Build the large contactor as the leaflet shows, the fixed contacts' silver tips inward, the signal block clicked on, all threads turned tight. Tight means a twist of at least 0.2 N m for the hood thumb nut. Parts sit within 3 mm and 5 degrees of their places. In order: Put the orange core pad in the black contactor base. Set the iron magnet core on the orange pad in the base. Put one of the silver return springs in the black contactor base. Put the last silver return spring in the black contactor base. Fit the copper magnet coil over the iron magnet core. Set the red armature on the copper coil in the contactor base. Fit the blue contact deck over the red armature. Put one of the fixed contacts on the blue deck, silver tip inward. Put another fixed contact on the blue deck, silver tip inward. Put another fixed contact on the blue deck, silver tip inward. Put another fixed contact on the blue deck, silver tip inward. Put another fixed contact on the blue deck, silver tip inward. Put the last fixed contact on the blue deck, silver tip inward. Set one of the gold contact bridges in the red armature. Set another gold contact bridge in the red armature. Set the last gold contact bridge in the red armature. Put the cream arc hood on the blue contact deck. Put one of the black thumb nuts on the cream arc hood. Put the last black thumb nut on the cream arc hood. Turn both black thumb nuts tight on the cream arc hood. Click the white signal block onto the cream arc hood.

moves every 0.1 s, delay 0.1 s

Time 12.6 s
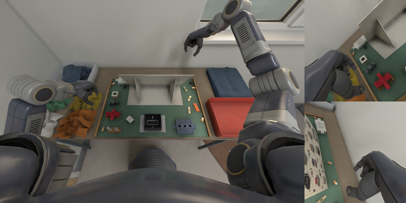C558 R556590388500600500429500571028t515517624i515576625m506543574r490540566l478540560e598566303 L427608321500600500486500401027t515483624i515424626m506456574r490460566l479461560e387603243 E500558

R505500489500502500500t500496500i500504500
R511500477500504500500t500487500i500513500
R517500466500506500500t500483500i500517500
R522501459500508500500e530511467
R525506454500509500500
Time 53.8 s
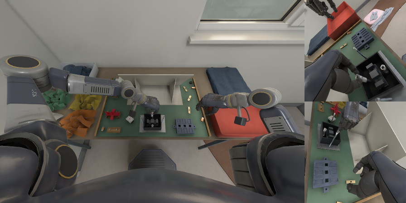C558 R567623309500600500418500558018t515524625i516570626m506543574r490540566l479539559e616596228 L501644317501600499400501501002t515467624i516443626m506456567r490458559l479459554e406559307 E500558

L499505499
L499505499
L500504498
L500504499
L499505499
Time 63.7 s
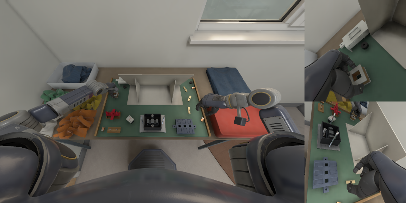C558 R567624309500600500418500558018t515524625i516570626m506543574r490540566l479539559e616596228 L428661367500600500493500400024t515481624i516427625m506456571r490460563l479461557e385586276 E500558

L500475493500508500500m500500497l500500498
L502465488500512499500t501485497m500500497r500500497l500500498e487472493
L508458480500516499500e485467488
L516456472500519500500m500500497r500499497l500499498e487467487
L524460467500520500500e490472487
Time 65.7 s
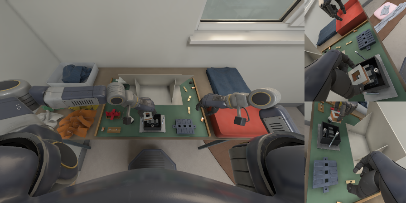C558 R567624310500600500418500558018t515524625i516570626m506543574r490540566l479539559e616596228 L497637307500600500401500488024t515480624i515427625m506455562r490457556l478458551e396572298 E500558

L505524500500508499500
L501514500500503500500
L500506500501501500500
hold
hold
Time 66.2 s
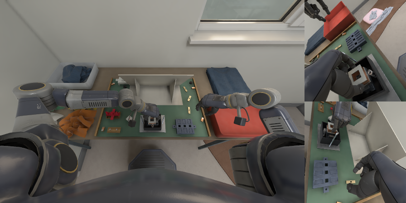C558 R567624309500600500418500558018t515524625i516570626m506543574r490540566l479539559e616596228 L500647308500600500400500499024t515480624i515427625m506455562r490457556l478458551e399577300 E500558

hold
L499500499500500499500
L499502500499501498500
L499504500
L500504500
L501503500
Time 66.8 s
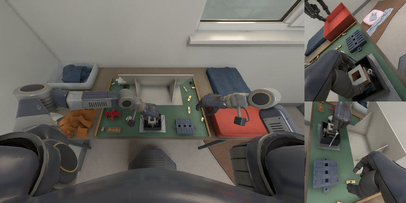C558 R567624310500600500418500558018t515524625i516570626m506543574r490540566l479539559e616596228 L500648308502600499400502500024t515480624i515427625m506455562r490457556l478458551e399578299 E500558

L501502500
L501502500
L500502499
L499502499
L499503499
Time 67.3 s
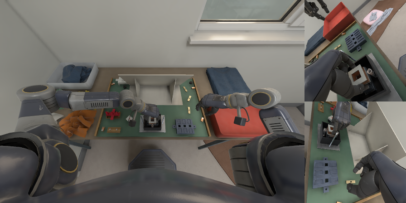C558 R567624310500600500418500558018t515524625i516570626m506543574r490540566l479539559e616596228 L500650308502600499400502500024t515480624i515427625m506455562r490457556l478458551e400579299 E500558

L499503499
L499502499
L499501499
hold
hold
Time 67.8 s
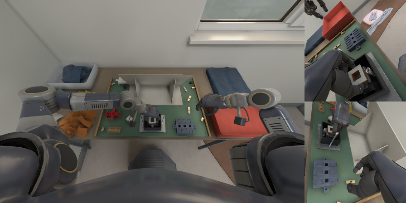C558 R567624310500600500418500558018t515524625i516570626m506543574r490540566l479539559e616596228 L500652309501600499400501500024t515480624i515427625m506455562r490457556l478458551e400580299 E500558

Lt500487498i502513498
Lt500494499i501506499
Lt500501500i500499500
Lt500502500i499498500
Lt501503500i500498500
Lt500503500i500497500
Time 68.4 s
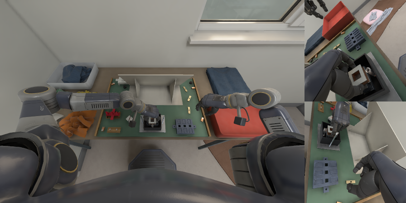C558 R567624310500600500418500558018t515524625i516570626m506543574r490540566l479539559e616596228 L500652309501600499400501500028t515483624i515425625m506455562r490457556l478458551e400580299 E500558

Lt500503500i500497500
L500500499i500497500m500501505r500502503l500500502
Li500498500m500502507r500502506l501502505
Lm500501508r500502506l500501503
Li500499500m500501507r500500503l501502505
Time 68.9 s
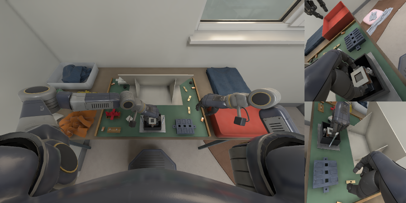C558 R567624310500600500418500558018t515524625i516570626m506543574r490540566l479539559e616596228 L500652309501600499400501500032t515486624i515421625m506456568r490459560l478459554e400580299 E500558

L499491499r500500502l500501504
L499478499m500500503r500500502e498486503
L499471499r500500502e498481504
L499470499r500500502l501500501e497483502
L495472499500495500500r500500502e494483498
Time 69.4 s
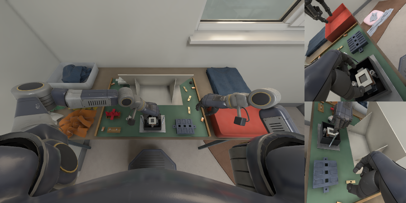C558 R567624310500600500418500558018t515524625i516570626m506543574r490540566l479539559e616596228 L500642309501600499400501500033t515486624i515420625m506456574r490460564l478461559e398573300 E500558

L490474501500487500500r500500502
L478479504500479500500
L463484507500474500500t500498500i500501500
L454491508500471500500t500490500i500510500
L452497509500470500500t500488500i500512500
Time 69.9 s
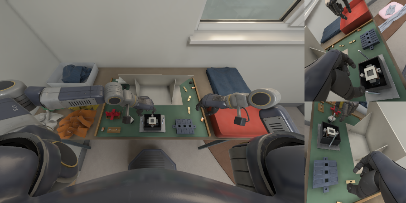C558 R567624309499600500418499558018t515524625i516570626m506543574r490540566l479539559e615596228 L488630311502600500406501466032t515485624i515421625m506456574r490460566l479461559e385567285 E500558

L452501509500470501500t500489500i500511500e476504453
L453502510500471501500t501498500i501502500
L453503510499471501500t500502500i500500501
L453504510499470500500t500501500i500501500
L453506509500470501500t500493499i500508499m500500499r500500499l500500499
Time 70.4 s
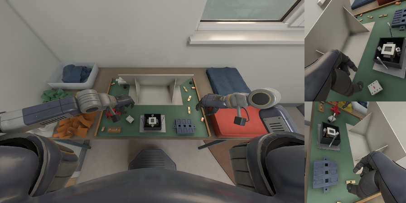C558 R567624310500600500418500558018t515524625i516570626m506543574r490540566l479539559e616596229 L461631317501600500440501420018t515476624i515430626m506456574r490460566l479461559e375572259 E500558

L453508509500471501500t500496500i500504500m500500501r500501500l500500501e498513465
L455512510500471501500t500496499i500505499m499500500r500500499l500501500e501517471
L457517509500471501500t500502500i500499500m500500501r500500501l500500501e505523476
L465521507500474501500t500500501i500499500
L477523504500479501500
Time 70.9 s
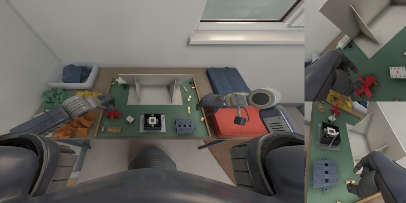C558 R567624310500600500418500558018t515524625i516570626m506543574r490540566l479539559e616596229 L436638323500600500493500400011t515472624i515436625m506457574r490460566l479461560e376583243 E500558

L488520502500486500500
L496514500500493500500
L500508499500497501500
L501503499
hold
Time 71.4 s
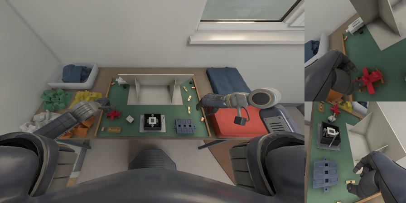C558 R567624310500600500418500558018t515524625i516570626m506543574r490540566l479539559e616596229 L432646324500600500511500401011t515472625i515435625m506456574r490460566l479461560e379591241 E500558

hold
hold
Rt499495501i500507502m499500507
Rt499483502i500520502m499507526
Rt500471500i503527500m498531545
Rt500470497i507526497m501555542
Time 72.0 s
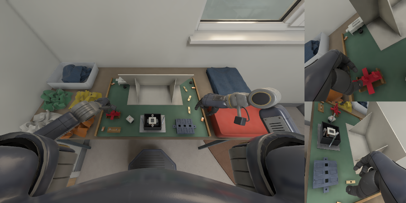C558 R567624310500600500418500558045t515509627i518589628m505549600r490540566l479539559e616596229 L432646324500600500511500401011t515472625i515435625m506456574r490460566l479461560e379591241 E500558

Rt501479496i505517496m503551526
Ri504509498m500534506
Ri502504499m500516500
hold
hold
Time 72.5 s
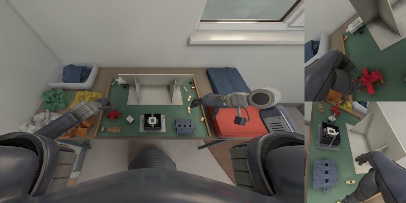C558 R567624310500600500418500558096t515488623i523606624m506605625r490540566l479539559e616596229 L432646324500600500511500401011t515472625i515435625m506456574r490460566l479461560e379591241 E500558

hold
Rm500501500
L500501499
L500506499
L500511499
L500514500
L500514499
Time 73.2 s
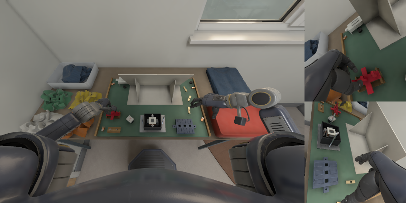C558 R567624310500600500418500558096t516488623i523606624m506606625r490540566l479539559e616596229 L432650324500600500511500401011t515472625i515435625m506456574r490460566l479461560e380593241 E500558

L500513499
L500512499
L499509499
L500506499t500493499i500504500
hold
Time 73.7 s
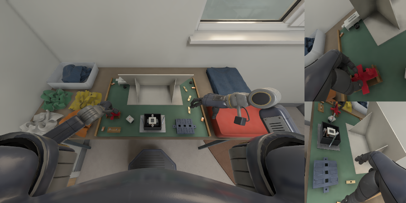C558 R567624310500600500418500558096t516488623i523606624m506606625r490540566l479539559e616596229 L432657324500600500511500401011t515472625i515435625m506456574r490460566l479461560e382595240 E500558

Li500505500
Lt500496500i500505500
Lt500497500i500505500
Lt500497500i501505500
Lt500500499i500503500
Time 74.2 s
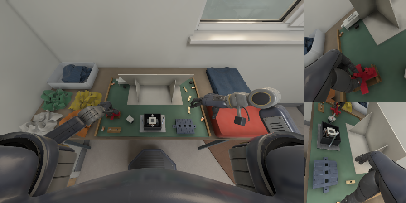C558 R567624310500600500418500558096t516488623i523606624m506606625r490540566l479539559e616596229 L432657324500600500511500401001t515465624i516441626m506456574r490460566l479461560e382596240 E500558

Lt501492497i502509497m500500499r500500499l500500498
Lt502484494i503516493m500500497r500500497l501500497
Lt502479492i504520491
L500498499m500500497r500500497l501499497
L500491499m500500497r500500497e497494503
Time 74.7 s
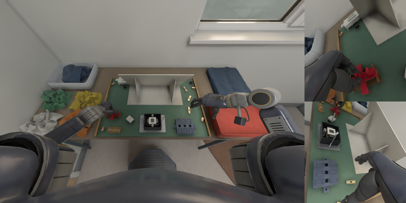C558 R567624310500600500418500558096t516488623i523606624m506606625r490540566l479539559e616596229 L432657324500600500511500401000t515463623i520444625m506456572r490460564l479461557e382595240 E500558

L500483499t504481493m500500497l500500498e495490504
L502473499t507483494i496519491m500500497r500500497l500500498e494488505
L505463498t509483494i496520490m500500497l500500498e493487509
L513452496e493486517
L523447494t510481492i501519491m500500497r500499497l500499498e495489528
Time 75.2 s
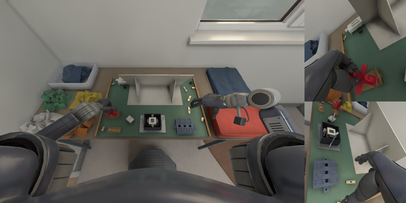C558 R567624310500600500418500558096t516488623i523606624m506606625r490540566l479539559e616596229 L434643324500600500511500401000t512462624i517444625m506456567r490460560l479460554e379589244 E500558

L534453492e502496544
L544463489e510502560
L553474488t505480492i498521490m500499498r499499499l500499498e522507573
L557484487e538510580
L559493485e551512577
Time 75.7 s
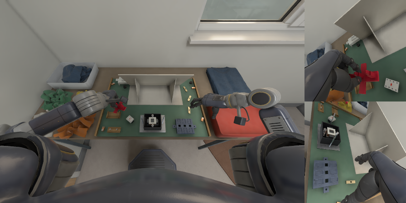C558 R567624310500600500418500558096t516488623i523606624m506606625r490540566l479539559e616596229 L457622319500600500511500401000t516462623i520444625m506456564r490459557l478459551e388590278 E500558

L560499485t507481492i501520491r500499499e560501574
L560505485e564481569
L558511485e567471559
L555520486i494522489r500499499e566470545
L547527488e560474530
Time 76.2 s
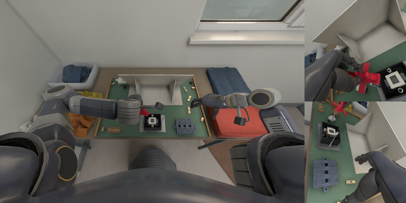C558 R567624309500600500418500558096t516488623i523606624m506606625r490540566l479539559e616596228 L489625311499600500511500401000t516461623i529446625m506455563r490458556l478458551e423582312 E500558

L531531491t509482493e540487515
L516530495i500520490e521503503
L506523497i502518492e507509499
L501514498t500480492e501507498
L499506499e499502499
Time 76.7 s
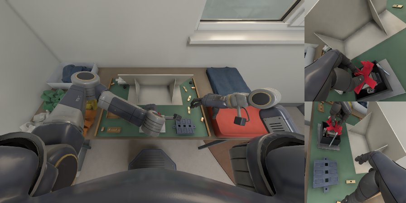C558 R566624310500600500418500558096t516488623i523606624m506606625r490540566l479539559e615596229 L501640308499600500511500401000t525462624i516444625m507455563r490457556l478458550e435581316 E500558

L499501499t496482493
hold
Lt495482493
L499499499500502500500
L498499499500508500500
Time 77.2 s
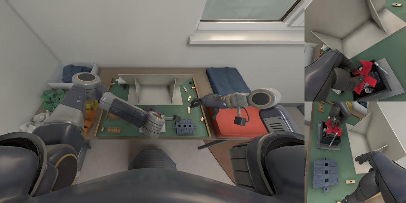C558 R567624310500600500418500558096t516488623i523606624m506606625r490540566l479539559e615596228 L501641308500600500511500401000t523462624i516444625m507455563r490457556l478458550e435581316 E500558

L498500500500514501500
L497500500500517501500t496482493i504519492
L497499500500517501500
L498499500500516501500i502521491e485484500
L498500500500516501500t503482493i494521490
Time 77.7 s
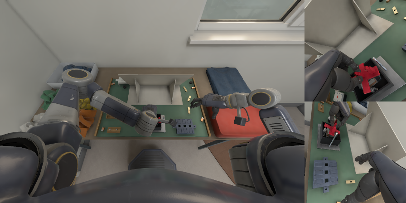C558 R567624310500600500418500558096t516488623i523606624m506606625r490540566l479539559e616596228 L501641309498600500483500401000t514461623i528446625m507455563r490457556l478458550e427574316 E500558

L497500500499516501500t509482493i495521490
L497499499499517500500t512480492i504520491e482483496
L498499500500517500500t508479492i504519492
L498499500500516501500
L498499500500516501500t501479491
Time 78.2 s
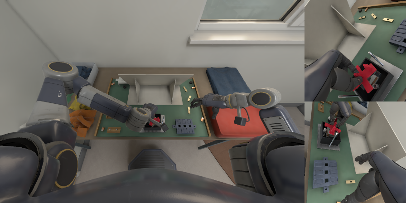C558 R567624310500600500418500558096t516488623i523606624m506606625r490540566l479539559e616596228 L500641309496600501453498412000t520463624i516444625m507455563r490457556l478458550e419565314 E500558

L498499499500514500500e489484496
L498499499500508500500
hold
Lt500480492i504520491
hold
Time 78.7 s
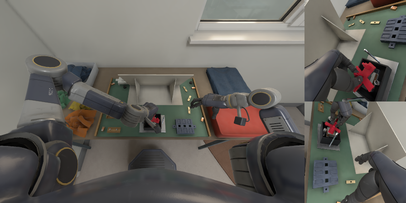C558 R567624310500600500418500558096t516488623i523606624m506606625r490540566l479539559e616596228 L499641309495600501439498421000t519463624i516444625m507455563r490457556l478458550e416561313 E500558

L499500499500498500500
L500500499501492500500
L500500498502487499500t499480492
L500500498502485499500
L500500498502485500500
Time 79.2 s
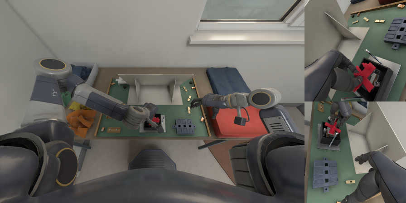C558 R567624310500600500418500558096t516488623i523606624m506606625r490540566l479539559e616596228 L499641309496600502451499413000t518463624i516444625m507455563r490457556l478458550e420567314 E500558

L500500498503485500500e519514505
L500500498502486500500
L500500499501492500500
hold
hold
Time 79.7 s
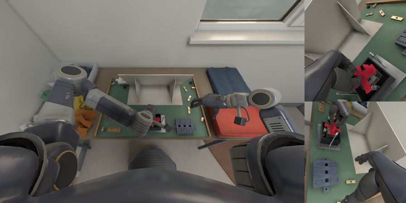C558 R567624310500600500418500558096t516488623i523606624m506606625r490540566l479539559e615596228 L500642309495600504471502404000t517463624i516444625m507455563r490457556l478458550e426572315 E500558

L499500499501495500500
L500500498502489499500
L501500498502487499500
L501500499502488499500e514510501
L499500499501492500500
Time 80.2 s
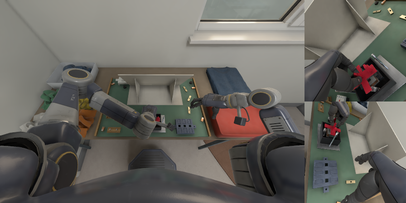C558 R567624310500600500418500558096t516488623i523606624m506606625r490540566l479539559e615596228 L500642309496600505486505401000t517463624i516444625m507455563r490457556l478458550e432578316 E500558

hold
hold
hold
L500499498501501500500
L501499497501502500500t500480492i504521491
